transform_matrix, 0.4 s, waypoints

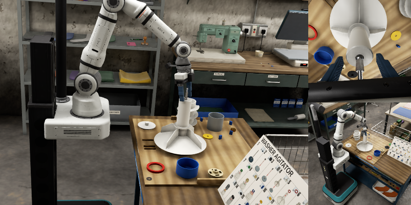R 517 -101 281, 15 -12 -98, 62 78 0, 69. Base. Camera 88 -1752 917, 16 91 -37, 99 -13 9
matrix: -0.769 0.621 0.154 0.517 0.610 0.784 -0.117 -0.101 -0.193 0.005 -0.981 0.281; gripper: 0.069
base: 0.000 0.000 0.000

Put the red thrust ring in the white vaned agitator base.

matrix: -0.710 0.703 0.048 0.530 0.702 0.711 -0.036 -0.163 -0.060 0.008 -0.998 0.295; gripper: 0.094
base: 0.001 0.000 0.000
